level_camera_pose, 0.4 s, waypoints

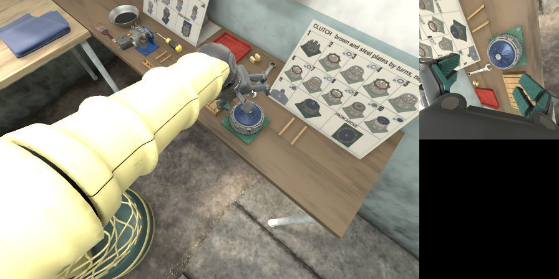R 97 479 369, 42 84 35, -88 47 -8, 112. Base. Camera 691, -2 91 42, 100 2 0
R524620342542584535412547492112 B500500500

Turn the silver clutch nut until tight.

R524619342544582537414550493112
